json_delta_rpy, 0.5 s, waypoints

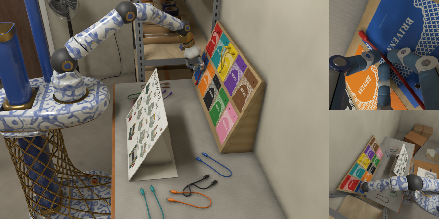R 705 225 126, 38 0 -93, 93 0 38, 11, tips 0 -14 146, 12 7 146, -12 7 146. Base. Camera 336 -1326 963, 10 81 -57, 99 -12 -1

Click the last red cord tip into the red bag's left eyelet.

{"arm": {"position": {"x": -11.4, "y": -0.4, "z": -40.0}, "rotation": {"roll": 0.0, "pitch": 0.1, "yaw": 0.0}, "grip": 0.09, "thumb": {"thumb_x": 0.0, "thumb_y": -0.6, "thumb_z": 0.3}, "index": {"index_x": 0.9, "index_y": 0.4, "index_z": 0.5}, "middle": {"middle_x": -0.9, "middle_y": 0.4, "middle_z": 0.5}}}
